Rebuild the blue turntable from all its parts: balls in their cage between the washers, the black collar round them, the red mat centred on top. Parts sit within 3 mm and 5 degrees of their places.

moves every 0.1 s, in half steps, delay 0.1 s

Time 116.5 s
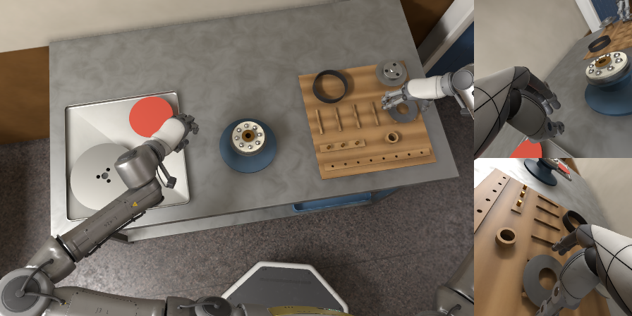C572 R632777376499600501402499520104t509490633i525611635m507612636r489544571e667729288 L466757347518594529450534420022t515468634i525430636m506431636r489430631e395702241

R501516496
R500508497
hold
hold
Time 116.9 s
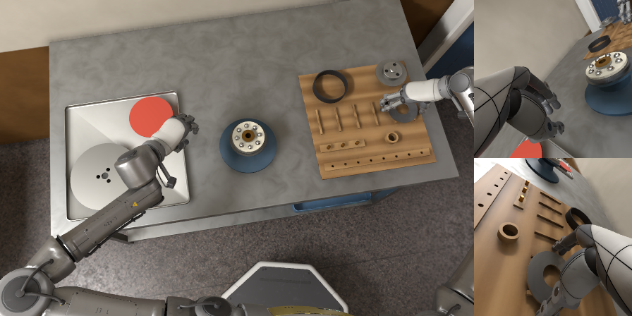C572 R632779376499600501402499520104t509490633i525611635m507612636r489544571e667730287 L466757347518594529450534420022t515468634i525430636m506431636r489430631e395702241

Rt501504501i501501500
Rt501507501i500497500m500496500
Rt501507501i500497500
Rt501505500i500496500m500496500
Rt501504500i500496500m500495500
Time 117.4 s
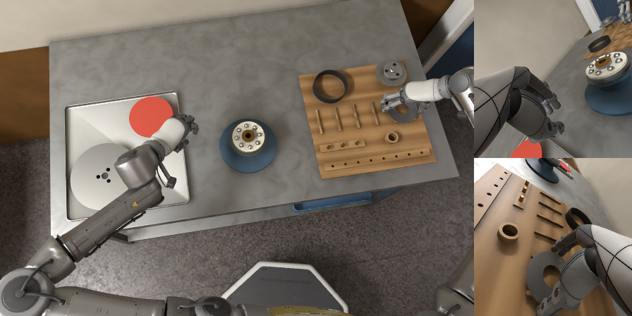C572 R632779376499600501402499520094t510498634i525606636m507609635r489544571e667730287 L466757347518594529450534420022t515468634i525430636m506431636r489430631e395702241

Rt501504500i500496500
Rt500499500i500496500m500495500
Rt500499500i500496500m500495500
Ri500499500m500495500
Ri500502500m500495500
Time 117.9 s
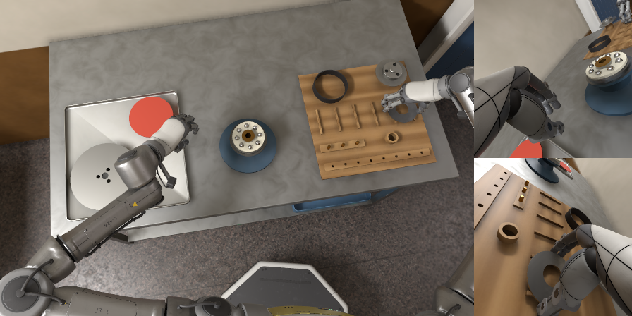C572 R632779376499600501402499520088t510498634i525602636m506603635r489544571e667730287 L466757347518594529450534420022t515468634i525430636m506431636r489430631e395702241

Rm500495500
Ri500501500m500495500
Rt500507501i500496500m500497500
Rt501518501i500491501m500493500r500500497
Rt501528500i499487501m500488499
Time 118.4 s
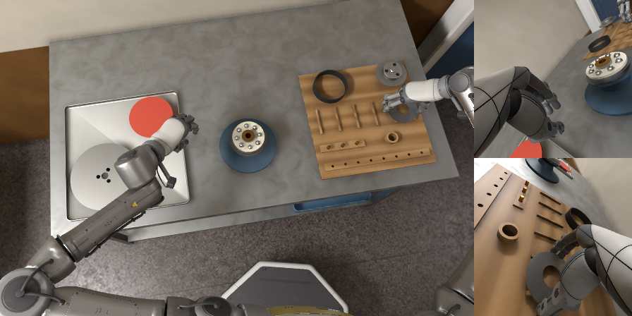C572 R632779376499600501402499520086t510499634i525602636m506600635r489544571e667730287 L466757347518594529450534420022t515468634i525430636m506431636r489430631e395702241

R501486498t501527500m500486499r500500497
R500468497t501527500i499487501m500485499r500500497
R494444495500502500500t501526499r500500497e499470504
R482424493500506500500t501526499r500500497e502460501
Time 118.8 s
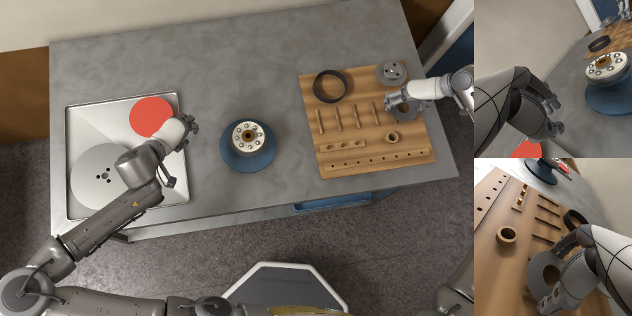C572 R631775376499600501402499520083t510501634i525600636m507600635r489544567e668729288 L466757348518594529450534420022t515468634i525430636m506431636r489430631e395702241

R460418489500510500500t501527499r500501497e504460498
R434426482499512502500t500527499r500501497e503468497
R411446478499512502500t500527499r500501497e500478497
R399466476500512500500t500527499r500501497e497486500
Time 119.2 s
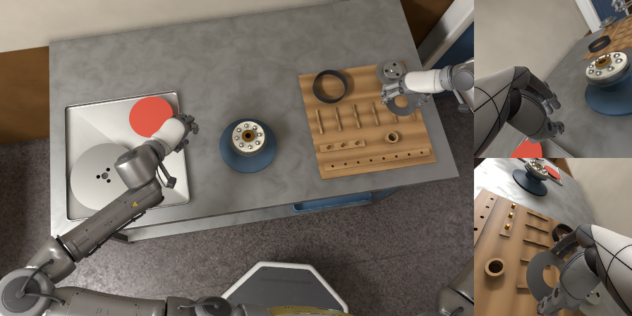C572 R621760373499600500404499528083t510501634i525600636m507600635r489545563e669721286 L466757347518594529450534420022t515468634i525430636m506431636r489430631e395702241

R393478473500514500500t500527499e495490503
R392488472502516501500t500527499r499501499e491490508
R392496472500516503500t500527499
R393494473500516503500t500527499
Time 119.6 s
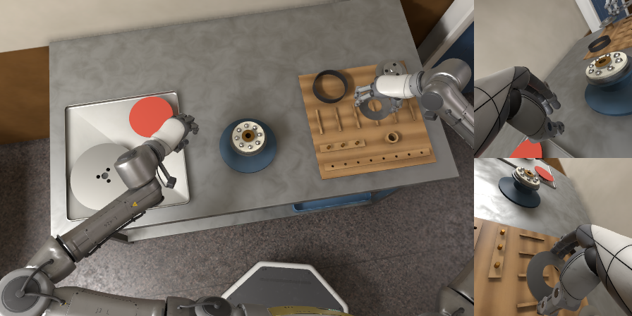C572 R599757368500600500407500538083t511501634i525600636m507600635r489546560e669717287 L466757347518594529450534420022t515468634i525430636m506431636r489430631e395702241

R392492475502516501500t500527499
R390496474502516501500t500527499
R392496472502516501500t500527499
R392494472502516501500t500527499e456494533
